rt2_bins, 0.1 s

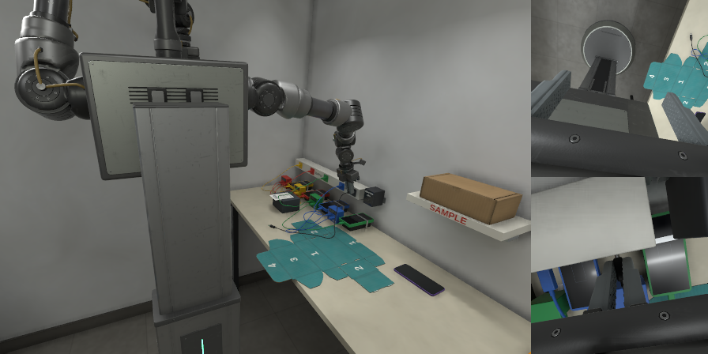R 264 -840 160, 0 -33 -94, -100 -1 0, 10. L 260 -54 640, 0 0 -100, 0 -100 0, 110. Base. Camera -716 81 653, 86 -39 -32, -41 -91 3

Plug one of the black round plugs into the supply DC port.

0 128 128 128 128 128 128 243 128 128 128 128 128 128 0 128 128 128
